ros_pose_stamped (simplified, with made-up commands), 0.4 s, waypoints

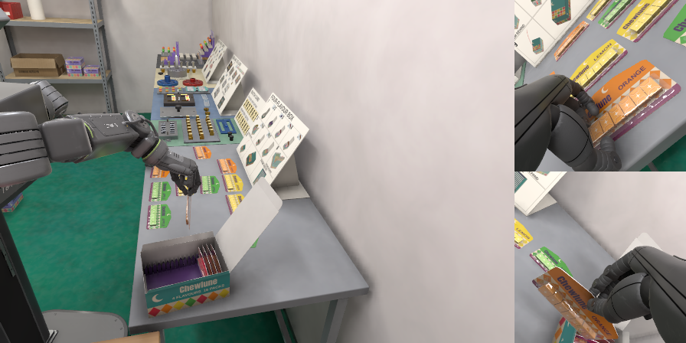R 513 9 196, 13 -3 -99, 97 23 12, 0, tips 13 35 104, 19 44 105, 5 43 105, -9 36 47, -18 36 43. L 289 465 -1, 1 0 -100, -98 -19 -1, 18, tips 14 -18 90, 14 -61 92, 5 -37 62, -9 -34 55, -18 -33 50. Base. Camera 672 -673 643, 1 87 -49, 100 2 6
right_pose: {position: {x: 0.5125, y: 0.0089, z: 0.1959}, orientation: {x: 0.621, y: 0.781, z: 0.031, w: 0.061}}
right_gripper: {position: 0.0000}
right_thumb: {thumb_x: 0.0126, thumb_y: 0.0345, thumb_z: 0.1039}
right_index: {index_x: 0.0187, index_y: 0.0440, index_z: 0.1045}
right_middle: {middle_x: 0.0048, middle_y: 0.0432, middle_z: 0.1045}
right_ring: {ring_x: -0.0087, ring_y: 0.0360, ring_z: 0.0472}
right_little: {little_x: -0.0184, little_y: 0.0355, little_z: 0.0430}
left_pose: {position: {x: 0.2891, y: 0.4650, z: -0.0009}, orientation: {x: -0.771, y: 0.636, z: -0.002, w: 0.003}}
left_gripper: {position: 0.0180}
left_thumb: {thumb_x: 0.0143, thumb_y: -0.0181, thumb_z: 0.0905}
left_index: {index_x: 0.0138, index_y: -0.0605, index_z: 0.0916}
left_middle: {middle_x: 0.0052, middle_y: -0.0367, middle_z: 0.0621}
left_ring: {ring_x: -0.0086, ring_y: -0.0341, ring_z: 0.0553}
left_little: {little_x: -0.0181, little_y: -0.0327, little_z: 0.0500}
base: {forward: 0.0000, left: 0.0000, turn_left: 0.000}

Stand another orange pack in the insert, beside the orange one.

right_pose: {position: {x: 0.5546, y: -0.0867, z: 0.1936}, orientation: {x: 0.548, y: 0.834, z: 0.035, w: 0.057}}
right_thumb: {thumb_x: 0.0132, thumb_y: 0.0472, thumb_z: 0.0989}
right_index: {index_x: 0.0184, index_y: 0.0369, index_z: 0.1021}
right_middle: {middle_x: 0.0044, middle_y: 0.0368, middle_z: 0.1012}
right_ring: {ring_x: -0.0089, ring_y: 0.0354, ring_z: 0.0468}
right_little: {little_x: -0.0181, little_y: 0.0355, little_z: 0.0430}
left_pose: {position: {x: 0.2889, y: 0.4650, z: -0.0036}, orientation: {x: -0.772, y: 0.636, z: 0.000, w: 0.002}}
left_gripper: {position: 0.0202}
left_thumb: {thumb_x: 0.0141, thumb_y: -0.0180, thumb_z: 0.0906}
left_index: {index_x: 0.0128, index_y: -0.0646, index_z: 0.0942}
left_middle: {middle_x: 0.0052, middle_y: -0.0368, middle_z: 0.0618}
left_ring: {ring_x: -0.0086, ring_y: -0.0344, ring_z: 0.0547}
left_little: {little_x: -0.0178, little_y: -0.0327, little_z: 0.0501}
base: {forward: 0.0001, left: 0.0000, turn_left: 0.000}
